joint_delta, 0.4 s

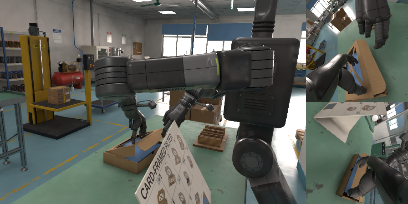R joints 42 48 -73 138 32 -67 -2, 306 -80 142, 37 -14 -92, 19 98 -7, 80, tips 15 -1 124, 24 94 125, 7 94 125, -10 40 66, -21 39 59. L joints 84 29 -107 95 96 -40 -24, 423 17 129, -1 7 -100, -10 99 7, 80, tips 15 1 125, 24 -95 125, 6 -94 125, -10 -40 66, -21 -39 60. Torso joints 387. Base. Camera 8 803 502, 40 -89 -23, -91 -41 4

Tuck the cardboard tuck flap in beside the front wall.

R498501499498494504498499t500500500i500500500m500500500r500500500l500500500 L505469456503405509636499t501499500i500500501m500500500r500500500l500500500
